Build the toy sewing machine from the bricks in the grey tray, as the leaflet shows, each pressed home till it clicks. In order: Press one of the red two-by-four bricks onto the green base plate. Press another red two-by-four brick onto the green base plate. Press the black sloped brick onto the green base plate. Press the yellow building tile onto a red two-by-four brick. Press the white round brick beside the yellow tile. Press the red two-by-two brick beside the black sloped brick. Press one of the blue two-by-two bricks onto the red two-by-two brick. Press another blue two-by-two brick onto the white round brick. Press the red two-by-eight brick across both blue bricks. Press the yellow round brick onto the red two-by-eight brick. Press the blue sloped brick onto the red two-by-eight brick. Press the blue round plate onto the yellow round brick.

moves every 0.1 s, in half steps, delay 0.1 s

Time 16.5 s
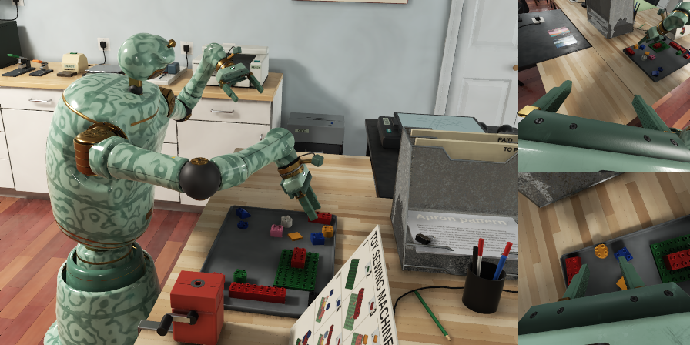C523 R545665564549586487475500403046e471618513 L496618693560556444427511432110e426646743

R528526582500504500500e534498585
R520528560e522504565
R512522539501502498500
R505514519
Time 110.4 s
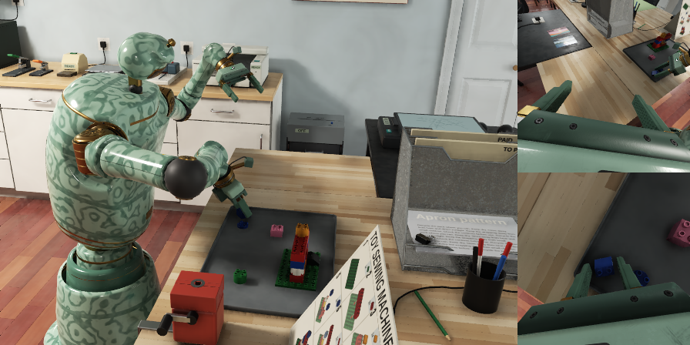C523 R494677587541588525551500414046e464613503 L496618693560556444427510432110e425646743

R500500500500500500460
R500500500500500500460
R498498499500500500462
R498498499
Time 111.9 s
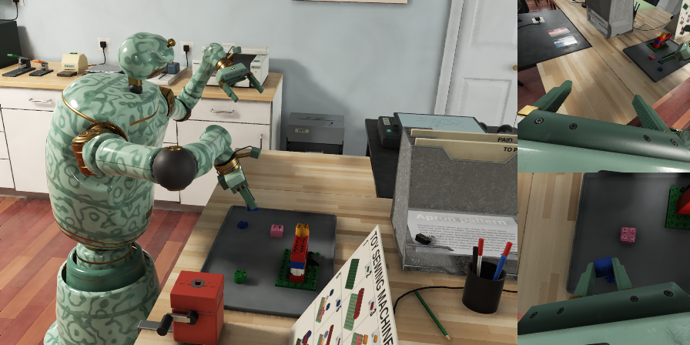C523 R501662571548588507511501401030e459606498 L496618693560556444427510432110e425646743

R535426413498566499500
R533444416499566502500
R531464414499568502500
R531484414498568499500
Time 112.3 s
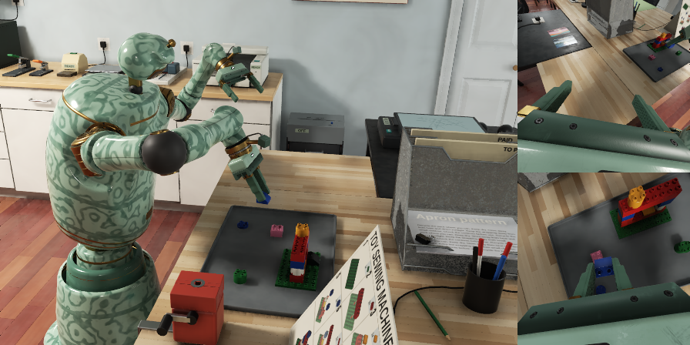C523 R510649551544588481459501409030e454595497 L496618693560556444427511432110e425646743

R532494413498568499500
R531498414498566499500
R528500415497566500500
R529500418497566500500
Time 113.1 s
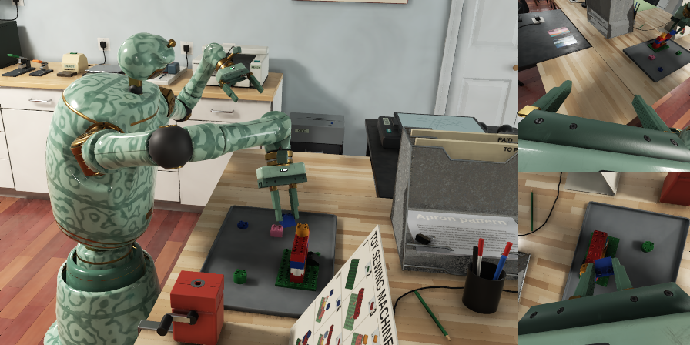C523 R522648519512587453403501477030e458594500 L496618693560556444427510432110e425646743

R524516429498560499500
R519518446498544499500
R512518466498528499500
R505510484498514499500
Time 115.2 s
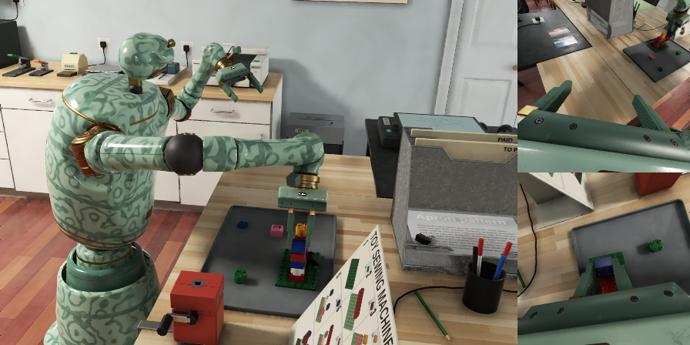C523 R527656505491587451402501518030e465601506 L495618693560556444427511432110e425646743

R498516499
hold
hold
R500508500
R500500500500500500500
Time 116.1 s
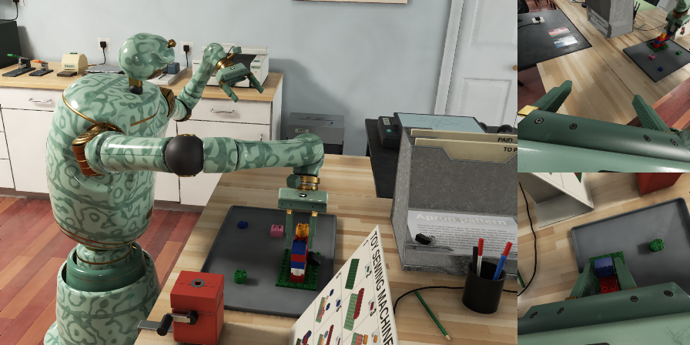C523 R527656504492587452402501518042e464601506 L496618693560556444427510432110e425646743

hold
R500496500500500500504
R499488502
R499476502
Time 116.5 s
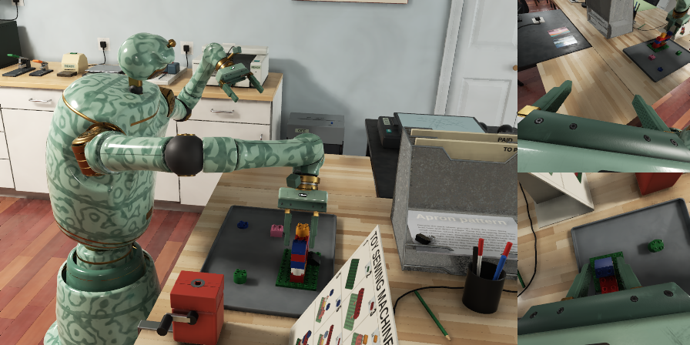C523 R527656504491587452402500518046e464601506 L496618693560556444427510432110e425646743

R497460503
R494452508500496500500
R485462524500488500500
R479478542500480500500
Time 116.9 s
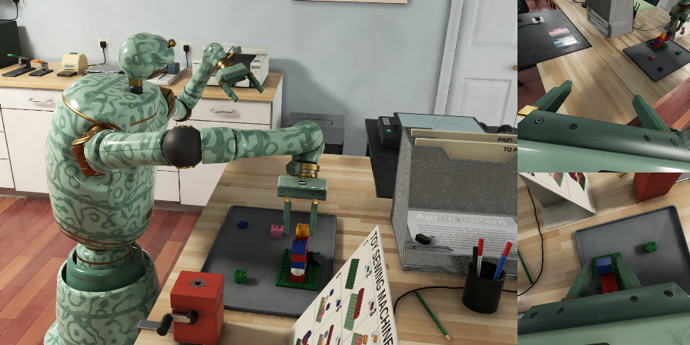C523 R527648506493587452401501516046e464596507 L496618693560556444427510432110e425646743

R469492560500472500500
R465500572501466498500
R461510576503464500500
R460520578502464501500
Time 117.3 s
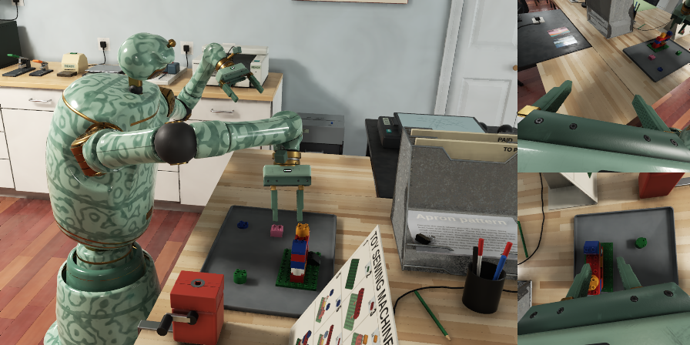C523 R520647519504587451400501495046e460593504 L496618693560556444427510432110e425646743

R460534578502464501500
R462542578502464501500
R461546579502464501500
R461546579502464501500
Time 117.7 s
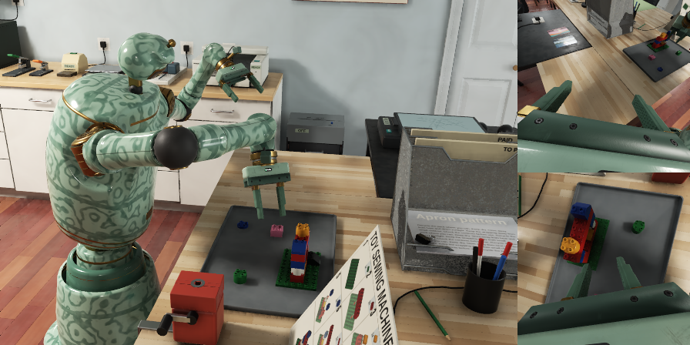C523 R512654535516587454405501468046e460595502 L496618693560556444427510432110e425646743

R460546581502462501500
R461546579502464501500
R460546581502464501500
R460544578502464501500
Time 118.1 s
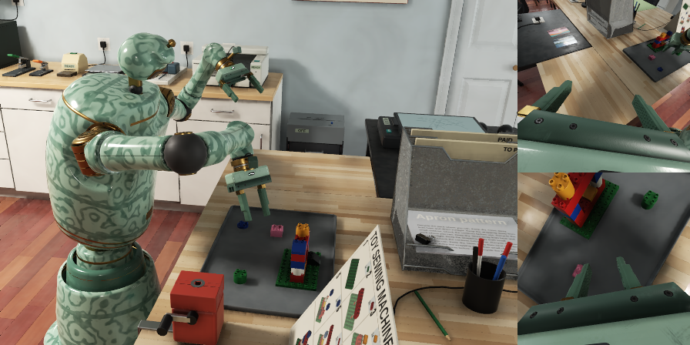C523 R503664552527588460417500444046e464600506 L496618693560556444427510432110e425646743

R461542576502464501500
R465540572502468501500
R473532555502476501500
R482520534502484501500
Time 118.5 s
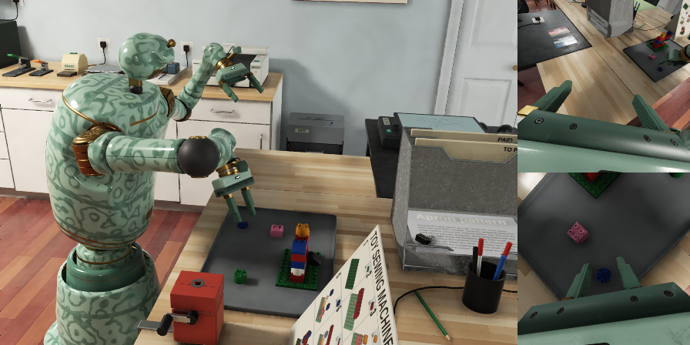C523 R495673567535588468433500426046e470605514 L496618693560556444427510432110e425646743

R490508515
hold
hold
hold
R503504497
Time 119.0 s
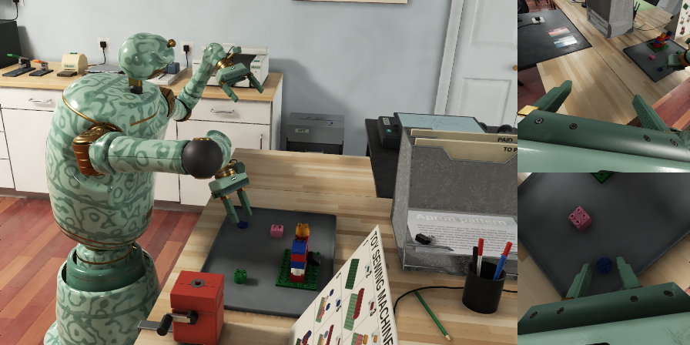C523 R494674570536588471437500423046e472607517 L496618693560556444427510432110e425646743

R505510497
R505514497500500503500
R505514497
R503512497
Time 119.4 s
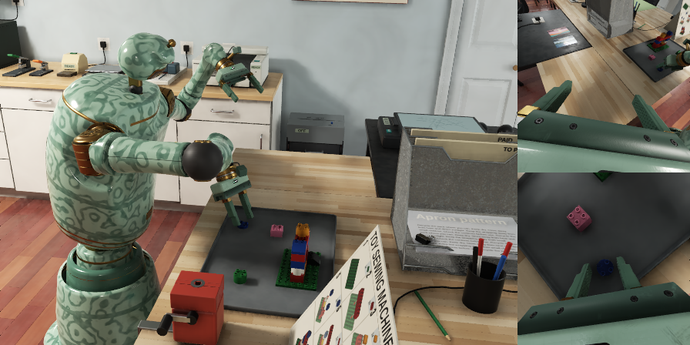C523 R495677570535589471437500422046e472608517 L496618693560556444427510432110e425646743

R501510498
R498506499
R497504500
hold
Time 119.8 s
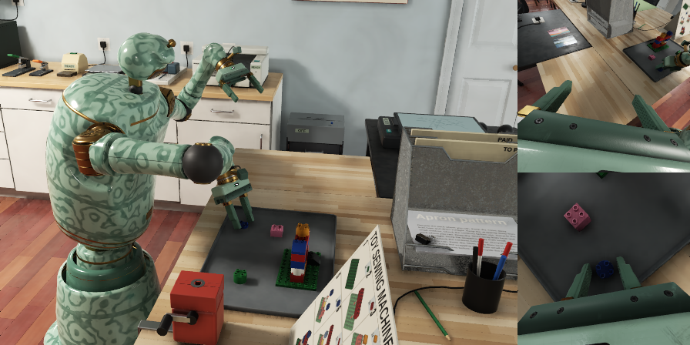C523 R495679569535589471437499423046e472610516 L496618693560556444427510432110e425646743

hold
R500498500500500500460
R500498500500500500460
R500498500500500500460
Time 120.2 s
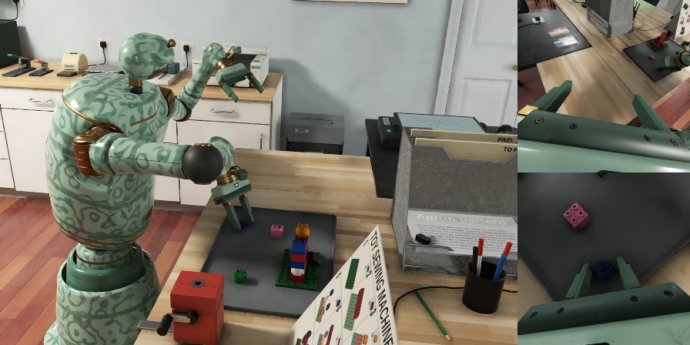C523 R495679569535589471437499423033e472610516 L496618693560556444427510432110e425646743

R500498500500500500490
R500498500500500500490
R500500500500500500490
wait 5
R504488493
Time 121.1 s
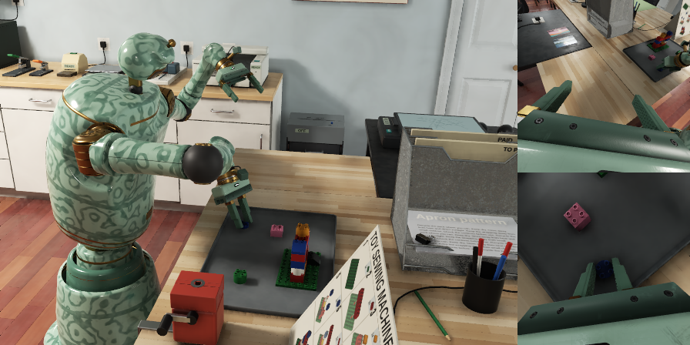C523 R495679570535589471437499423031e472610516 L496618693560556444427510432110e425646743

R512474482498498499500
R525452466498496499500
R536434452500494500500
R543424445500492500500
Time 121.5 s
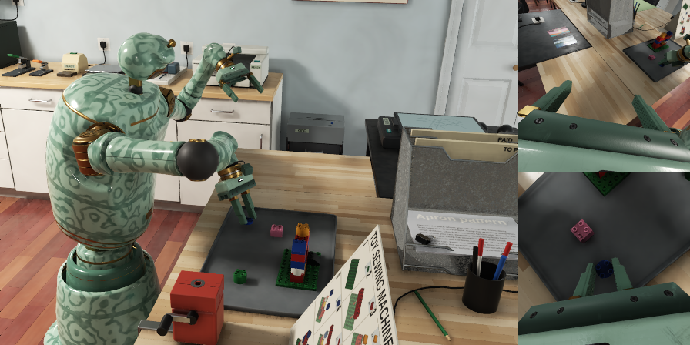C523 R499672565536589471438499421031e470606513 L496618693560556444427510432110e425646743

R544422443500492497500
R545420441498492499500
R545426441500490500500
R547444443500490500500
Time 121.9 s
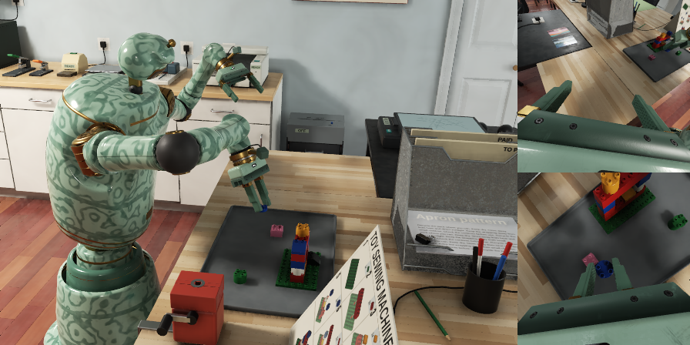C523 R509655553538589474444499417031e461598502 L496618693560556444427510432110e425646743

R545462441498492499500
R545480441498492499500
R545492441500492497500
R545500441500492497500
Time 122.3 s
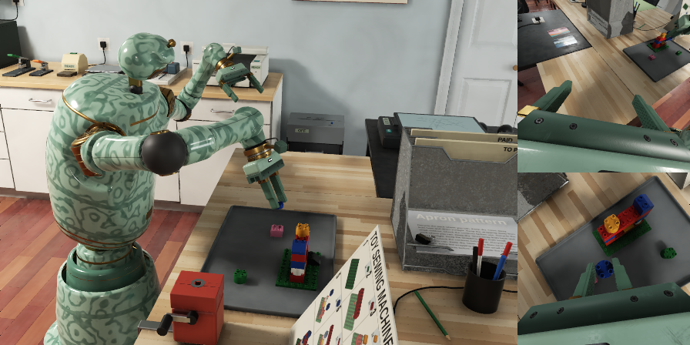C523 R519649541539589476449499414031e455596496 L496618693560556444427510432110e425646743

R547500443498492499500
R546500444498492499500
R539498449498492499500
R530498460
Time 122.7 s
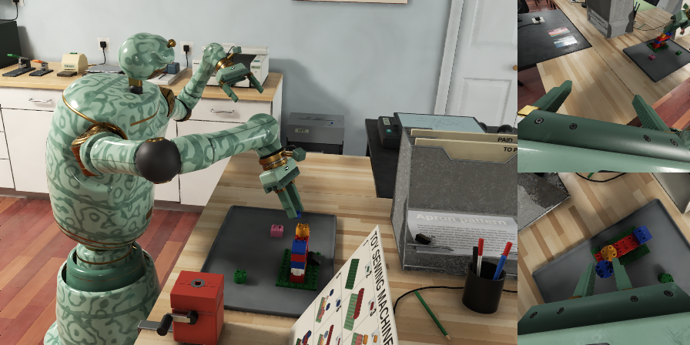C523 R529649529541588478454499411031e452599493 L496618693560556444427510432110e425646743

R519498474501496498500
R509498489
hold
hold
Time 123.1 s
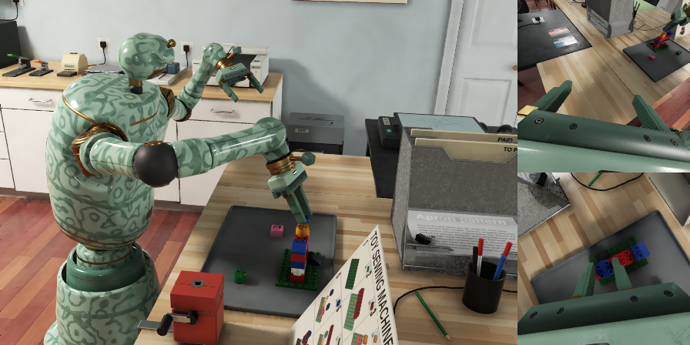C523 R533649524542588480457500410031e451601492 L496618693560556444427510432110e425646743

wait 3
R499498502
hold
hold
R497500500
hold
hold
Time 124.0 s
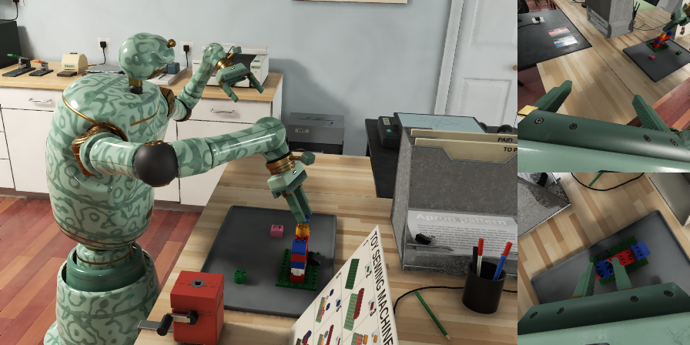C523 R532649524542588480457500410031e451600492 L496618693560556444427510432110e425646743

R500502500
R500508500
R500510500499498502500
R500510500
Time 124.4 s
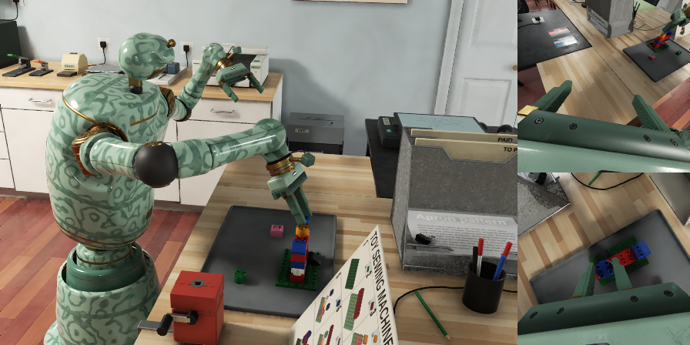C523 R533650524542588480457500410031e452601492 L496618693560556444427510432110e425646743

R500510500
R499508502
R497506500
hold
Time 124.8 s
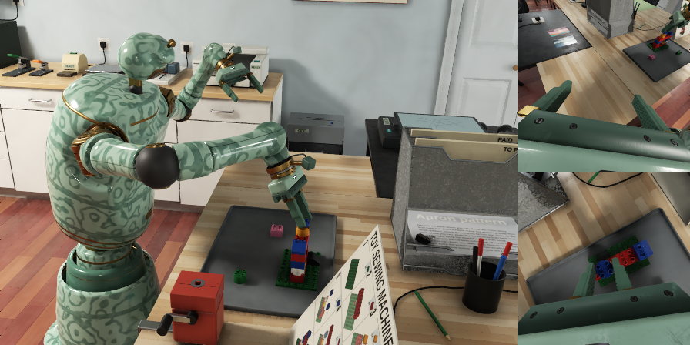C523 R533652524542588480458499409031e452602492 L496618693560556444427510432110e425646743

R498502499
R500504500
R500508500
R499512502502500501500
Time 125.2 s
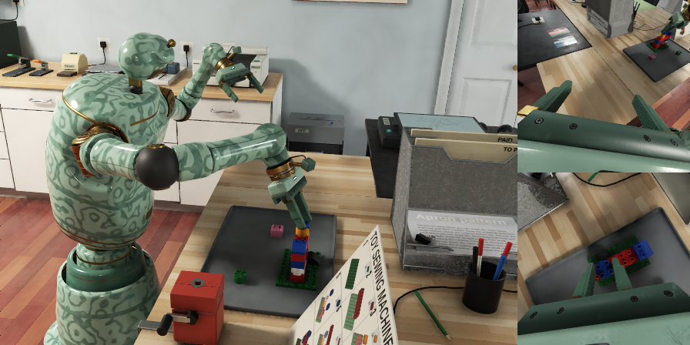C523 R533653524542588479458499409031e452602492 L496618693560556444427510432110e425646743

R497518500
R497522500
R497518500
hold
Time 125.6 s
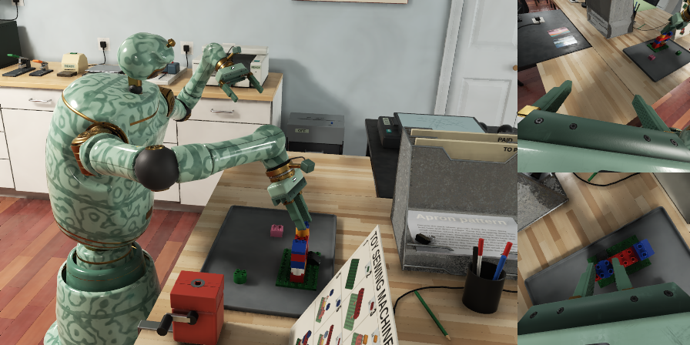C523 R533654524543588480457500409031e452603492 L495618693560556444427510432110e425646743

hold
R499510502502500501500e500498500
R499500502e499492502
R499498502500500500500
R499498502500500500511
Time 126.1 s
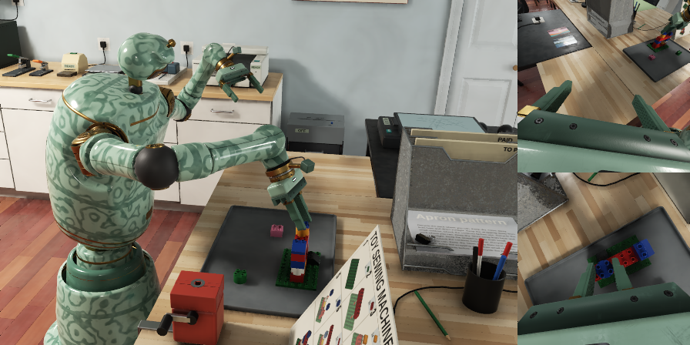C523 R533654524542588480457500410031e452602492 L496618693560556444427510432110e425646743

hold
hold
hold
R498496499
R497488500
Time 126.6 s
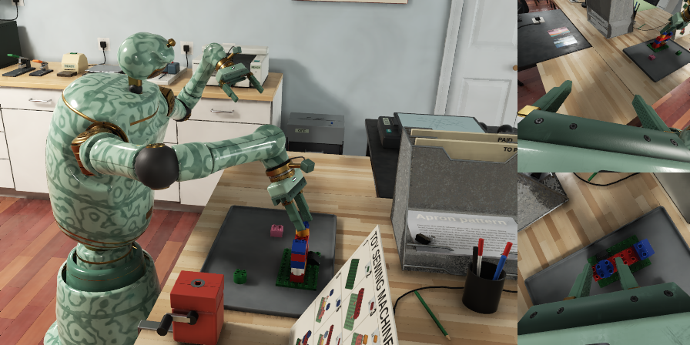C523 R533654525543588480457500410042e452602492 L496618693560556444427510432110e425646743

R494476501
R482454503
R465434508500500500518
R444426511
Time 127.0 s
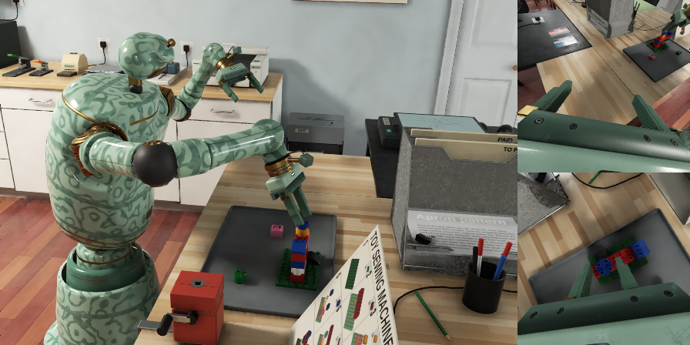C523 R531648525543588480457500410042e450599492 L496618693560556444427510432110e425646743

R428428516
R419444517
R419466517
R421484515
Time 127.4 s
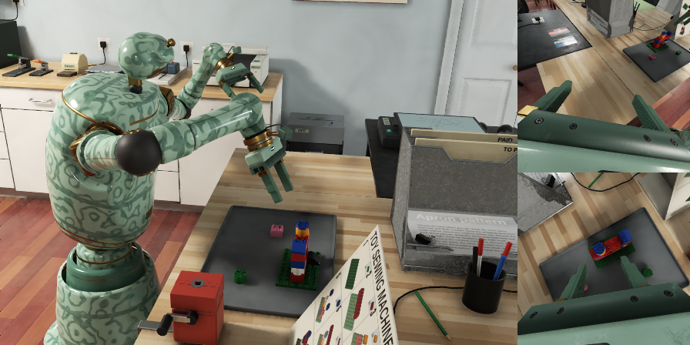C523 R517634528543588480458500409060e442593488 L496618693560556443427510432110e425645743

R426496515
R444500511
R464502507
R482500503
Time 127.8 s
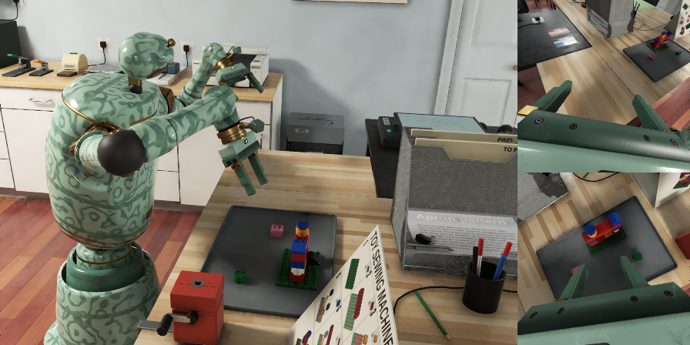C523 R503632530543588480458500409060e436592485 L496618693560556443427510432110e425646743

hold
hold
hold
hold
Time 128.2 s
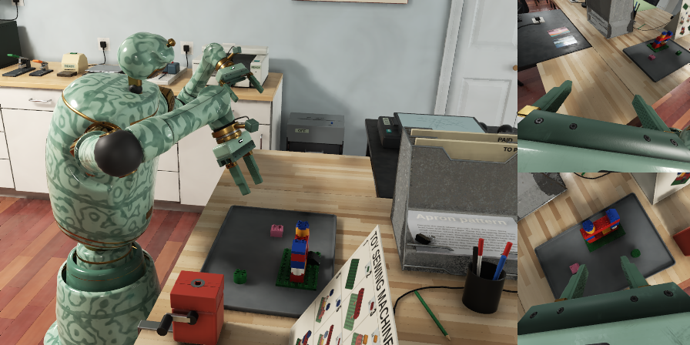C523 R501632531543588480457500410060e435592484 L496618693560556444427510432110e425646743

hold
hold
hold
hold
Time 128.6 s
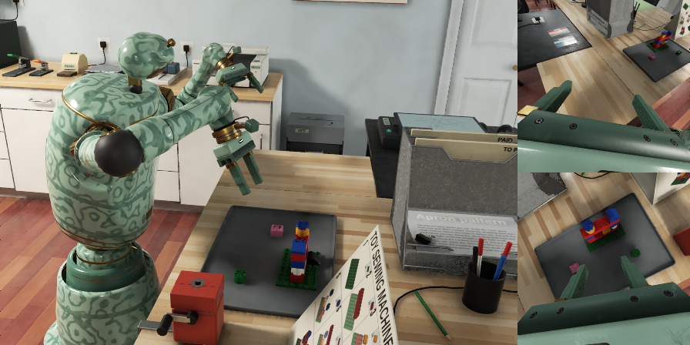C523 R501632531543588480457500410060e435592484 L496618693560556444427510432110e425645743

hold
hold
hold
hold
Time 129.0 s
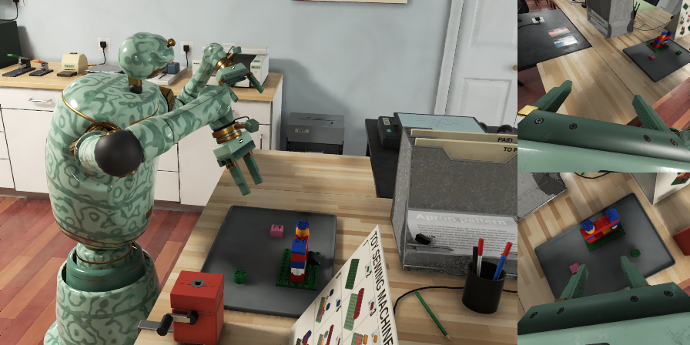C523 R501632531542588480457500410060e435592484 L496618693560556444427510432110e425645743

done
